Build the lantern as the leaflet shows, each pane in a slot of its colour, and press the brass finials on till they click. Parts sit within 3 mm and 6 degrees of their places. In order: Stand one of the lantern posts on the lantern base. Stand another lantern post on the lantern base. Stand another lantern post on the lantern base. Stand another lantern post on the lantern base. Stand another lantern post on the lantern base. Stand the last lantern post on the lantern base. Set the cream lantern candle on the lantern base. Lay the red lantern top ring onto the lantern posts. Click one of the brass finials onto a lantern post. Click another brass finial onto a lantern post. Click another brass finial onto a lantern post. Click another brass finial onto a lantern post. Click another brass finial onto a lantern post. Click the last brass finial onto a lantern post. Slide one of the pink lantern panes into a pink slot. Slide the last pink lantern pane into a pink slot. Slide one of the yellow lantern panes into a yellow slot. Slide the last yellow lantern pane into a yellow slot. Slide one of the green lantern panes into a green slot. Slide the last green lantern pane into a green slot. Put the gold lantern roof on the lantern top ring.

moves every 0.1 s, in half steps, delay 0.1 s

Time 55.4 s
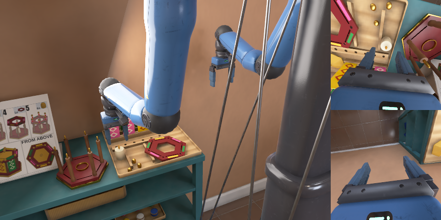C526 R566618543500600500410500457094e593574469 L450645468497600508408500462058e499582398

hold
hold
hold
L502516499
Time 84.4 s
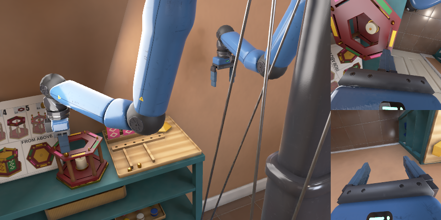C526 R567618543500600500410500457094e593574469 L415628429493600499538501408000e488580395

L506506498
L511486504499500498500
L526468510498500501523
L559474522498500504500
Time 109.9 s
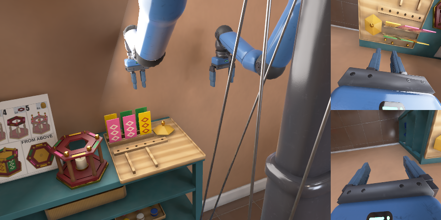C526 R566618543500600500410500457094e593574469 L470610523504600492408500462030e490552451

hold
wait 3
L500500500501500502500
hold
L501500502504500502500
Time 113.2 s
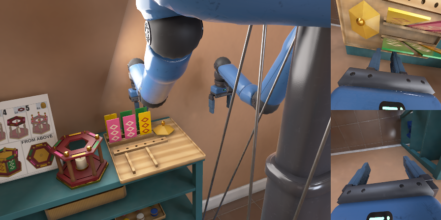C526 R566653543500600500410500457094e593608469 L470646524502600495408500462030e491587450

hold
hold
hold
hold
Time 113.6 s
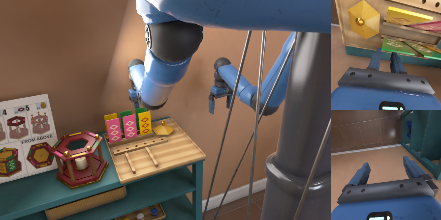C526 R566654543500600500410500457094e593610469 L470646524502600495408500462030e491589450

L502516499
L502532499
L500544497
L500550497
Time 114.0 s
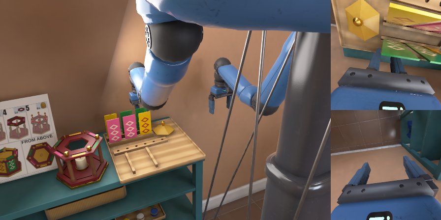C526 R566654543500600500410500457094e593610469 L470651524502600495408500462030e491589450

L502550499
L500544500
L500534500
L500524500
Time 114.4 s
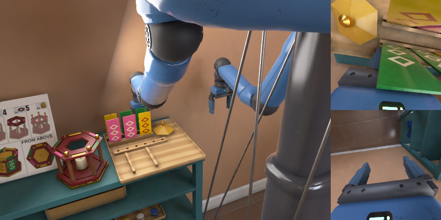C526 R566654543500600500410500457094e593610469 L470661523502600495408500462030e490588450

L500514500
L500506500
hold
L500500500
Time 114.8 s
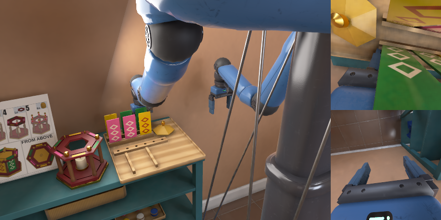C526 R566654543500600500410500457094e593610469 L470664523502600495408500462030e490587451

L500500500500500500470
hold
L500500500
hold
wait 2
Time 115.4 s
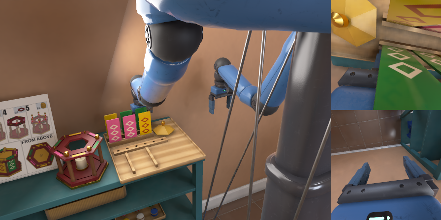C526 R566654543500600500410500457094e593610469 L470664523502600495408500462014e490587451

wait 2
R500496500 L500496500
R500486500e500486500 L500486500e502490499
R502470499e500470500 L502472499e502472499
R502458499e500460500 L500458497e502462499
R500450497e500458500 L500450497e502464496
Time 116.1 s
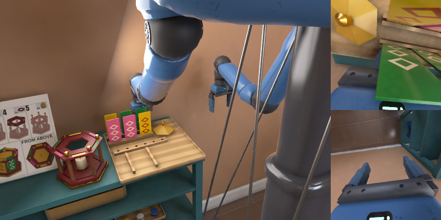C526 R566650543500600500410500457094e593607469 L470661524502600495408500462014e490585451

R499450498e498460501 L500450497e500464497
R500456500e498460501 L500456500e502462499
R500462500e500460500 L500462500e500460500
R500462500e500460500 L500462500e500460500
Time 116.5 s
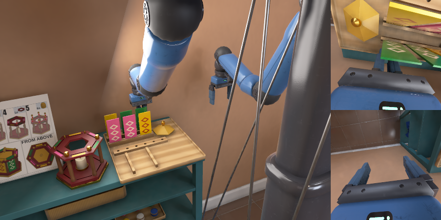C526 R566640543500600500410500457094e592598469 L470650523502600495408500462014e490576451

R500464500e500460500 L500462500e500460500
R500462500e500460500 L500460500e500460500
R500460500e500460500 L500462500e500460500
R500460500e500460500 L500462500e500460500
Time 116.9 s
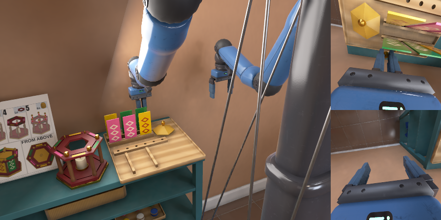C526 R566631543500600500410500457094e592589469 L470642523502600495408500462014e490567451

R502464499e502462499 L500464500e500460500
R502474499e502462496 L500474500e500458503
Re500478497 L500488500e500474503
hold
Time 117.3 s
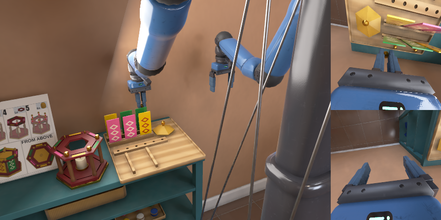C526 R566624543500600500410500457094e593580469 L470634523502600495408500462014e490558451

hold
hold
hold
L498484494
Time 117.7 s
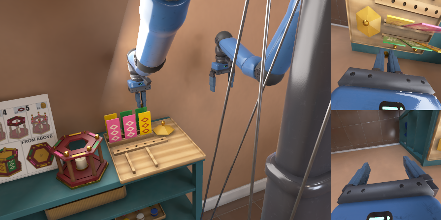C526 R566624543500600500410500457094e593580469 L470634523502600495408500462014e490557451

L490470488
L469468466
R499498498 L449470441
L437480425
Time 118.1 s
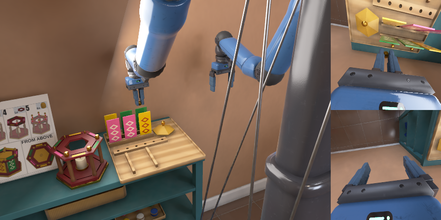C526 R566624543500600500410500457094e593580469 L467629520502600495407500462014e489562447

L431490422
L430496420
L433500421
L433502421
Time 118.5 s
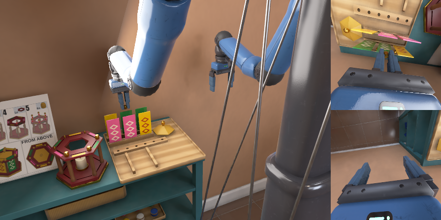C526 R566624543500600500410500457094e593580469 L452626503503600496408501462014e485571434

L431502422
L431500422
L431502422
L434502425
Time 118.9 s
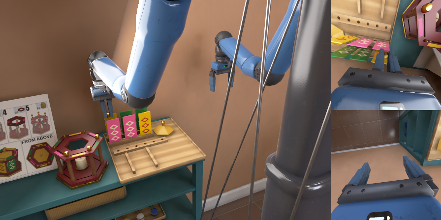C526 R566624543500600500410500457094e593580469 L437627486503600495407501462014e482576423

L440502430
L452500444
L464500459
L475500472
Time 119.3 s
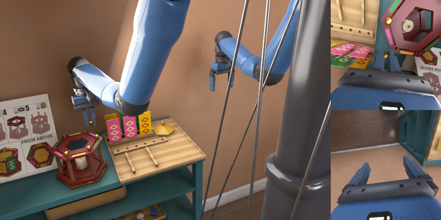C526 R566624543500600500410500457094e593580469 L424627471503600495408501462014e478578417

L484500480
L491500489
L496500495
L499500498
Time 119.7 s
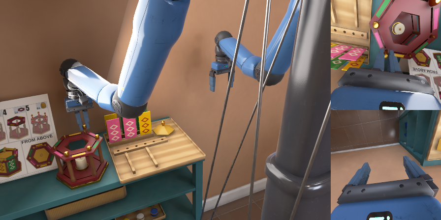C526 R566624543500600500410500457094e593580469 L420628466502600495408500462014e477578415

hold
hold
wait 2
L500508500
L498518501
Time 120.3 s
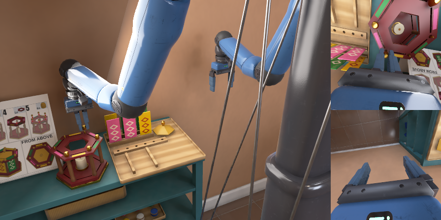C526 R566624543500600500410500457094e593580469 L420628466502600495408500462014e477578415

L500524500
L500528500
L500528500
L503532497500500500500
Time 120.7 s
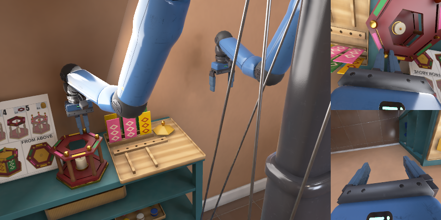C526 R566624543500600500410500457094e593580469 L420632467502600495408500462014e477578415

hold
L500528497
hold
hold
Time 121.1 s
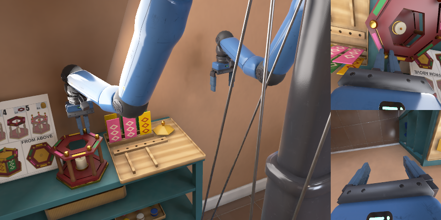C526 R567624543500600500410500457094e593580469 L420633467501600496408500462014e477578415

hold
L502520496
L502514496
L500508497
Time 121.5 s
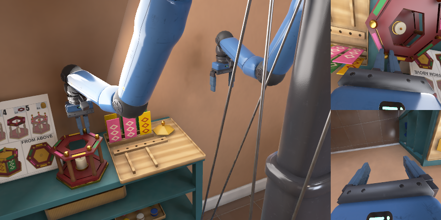C526 R567624543500600500410500457094e593580469 L420633467501600496408500462014e477578415

L502502499499500498514
hold
hold
hold
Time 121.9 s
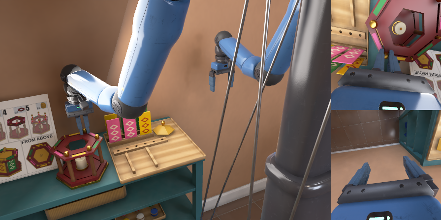C526 R566624543500600500410500457094e593580469 L420633467502600495408500462014e477578415

hold
hold
L499500498
L499492498
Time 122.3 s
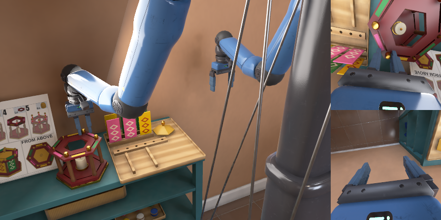C526 R566624543500600500410500457094e593580469 L420633466502600495408500462028e477578415

L500480500
L500470500
L502466499503500500500
L502478499508500504500
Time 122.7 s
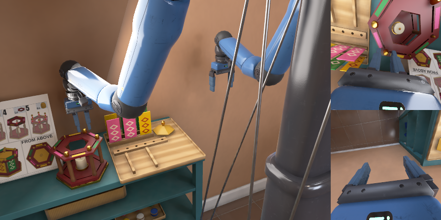C526 R566624543500600500410500457094e593580469 L420628466502600496408500462028e477578415

L500494500512500506500
L500502500512500506500
L500502500508500504500
L500500500504500502500
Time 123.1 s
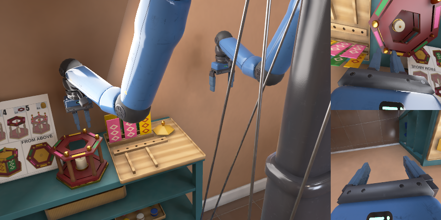C526 R566624543500600500410500457094e593580469 L420626466498600504408500462028e479580412

hold
hold
L500500500500500500472
hold
hold
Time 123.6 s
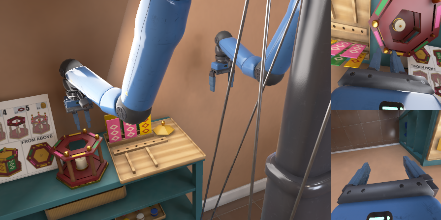C526 R566624543500600500410500457094e593580469 L420626466498600505407500462028e480580411

hold
hold
hold
L500500500
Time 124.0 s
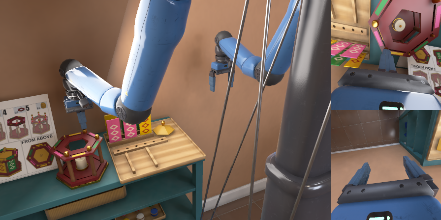C526 R566624543500600500410500457094e593580469 L420626466498600505407500462000e480580411

L500506500
L500514500
L502522499
L502526499
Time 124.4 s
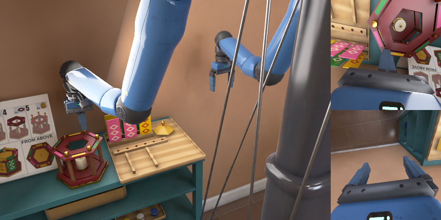C526 R566624543500600500410500457094e593580469 L420628467498600505407500462000e480580411

L503534497
L500540497
L500540497
hold
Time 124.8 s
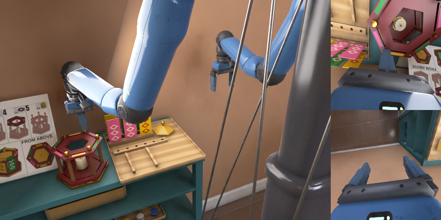C526 R567623542500600500410500457094e593580469 L420628467496600506408499462000e480580411

hold
L502524496
L503508497
L506484508
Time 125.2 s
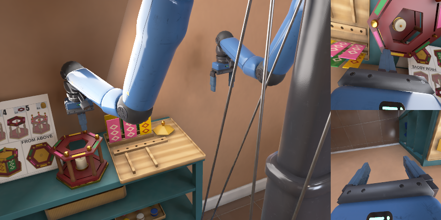C526 R567624543500600500410500457094e593580469 L420628466497600505407499462000e480581411

L515460521499500498523
L534450545499500498500
L553460565496500498500
L561474579496500498500
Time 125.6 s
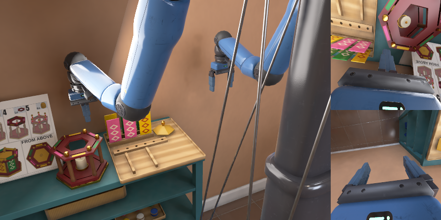C526 R566624543500600500410500457094e592580469 L425621474499600504408500462000e480580414

L561486585496500498500
L558492584496500498500
L557494583496500498500
L558494584496500498500
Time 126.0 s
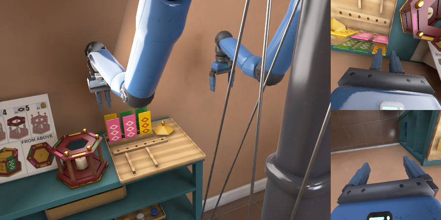C526 R566624543500600500410500457094e593580469 L438618492500600500408500462023e481575425

L560492583497500497500
L559492579497500497500
L554492572496500498500
L542494558
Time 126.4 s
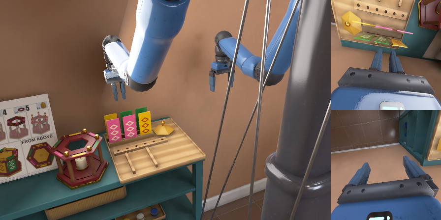C526 R566624543500600500410500457094e593580469 L451616510501600497408500462023e483567438

L531496544499500498500
L521498529
L515498519
L508500509
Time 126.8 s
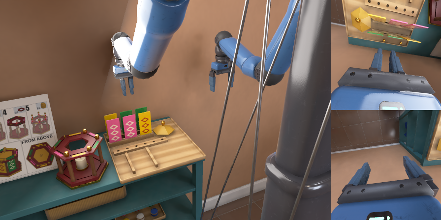C526 R566624543500600500410500457094e593580469 L458616519502600495408500462023e485560447

L504500505
hold
hold
L500500500
hold
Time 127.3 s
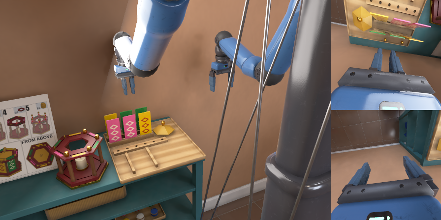C526 R566624543500600500410500457094e593580469 L458616520502600495408500462023e485559448

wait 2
R500506500e500506500 L500506500e500506500
R500518500e500518500 L500518500e500518500
R500532500e500532500 L500532500e500532500
R500542500e500540500 L500542500e500540500
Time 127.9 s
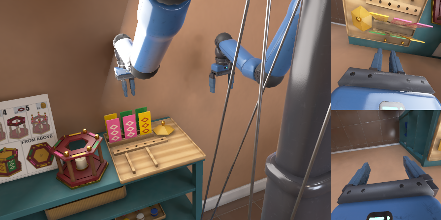C526 R566627543500600500410500457094e593582469 L458619520502600496408500462023e485561448

R500550500e502542499 L500550500e500542500
R500550500e502542499 L500550500e500540500
R500542500e500540500 L502542499e500540500
R502538499e500540500 L502538499e500540500
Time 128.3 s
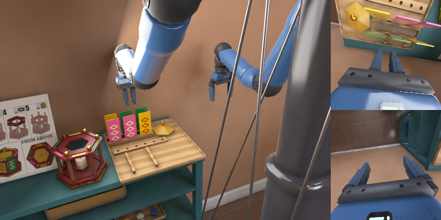C526 R566637543500600500410500457094e593590469 L458630520502600495408500462023e485570448

R502538499e500540500 L502538499e500540500
R500536500e500540500 L499536498e498538501
R500536500e500540500 L500536500e498538501
R500538500e500540500 L500538500e500538500
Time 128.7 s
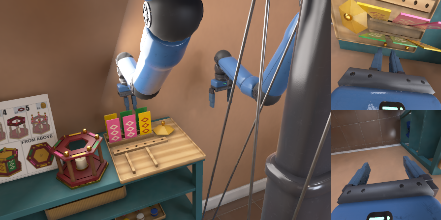C526 R566646543500600500410500457094e593599469 L458638520502600495408500462023e485579448

R500540500e500540500 L500540500e500538500
R500540500e500540500 L500540500e500538500
R499536498e500540500 L500536500e500540500
R499536498e500540500 L500536500e500540500
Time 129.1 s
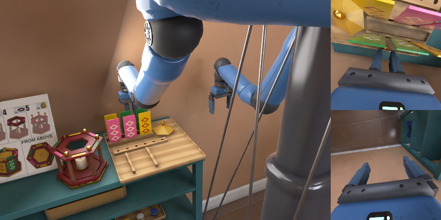C526 R566655543500600500410500457094e593608469 L458647520502600495408500462023e485587448

R500534500e500540500 L502534499e500540500
R502524499e500536503 L500524497e500538500
R500510500e498520501 L500510500e500520500
R500502500 L500502500
